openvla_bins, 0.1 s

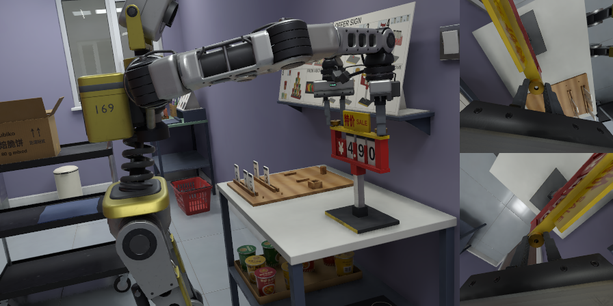R 372 -59 1024, 11 97 20, 31 -22 92, 29. L 310 -95 1224, 10 97 21, -94 3 33, 29. Base. Camera 465, -11 -97 -20

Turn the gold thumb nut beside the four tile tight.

128 128 128 132 167 136 0 128 128 128 133 168 136 44 128 128 128
